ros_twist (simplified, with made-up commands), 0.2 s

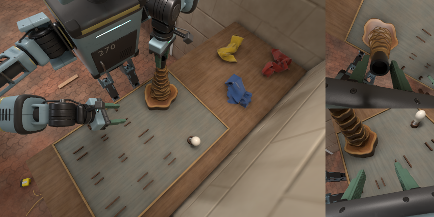R 423 -194 204, 17 69 -71, 97 -24 0, 62. L 391 58 316, 0 0 -100, 33 -94 0, 45. Base. Camera 706 -228 794, -29 29 -91, 64 76 4

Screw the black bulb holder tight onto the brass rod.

right_twist: {linear: {x: 0.000, y: 0.000, z: 0.000}, angular: {x: 0.00, y: 0.00, z: 0.00}}
right_gripper: {position: 0.062}
left_twist: {linear: {x: -0.002, y: -0.004, z: 0.003}, angular: {x: 0.01, y: 0.00, z: 2.10}}
left_gripper: {position: 0.045}
cmd_vel: {linear: {x: 0.000, y: 0.000}, angular: {z: 0.00}}
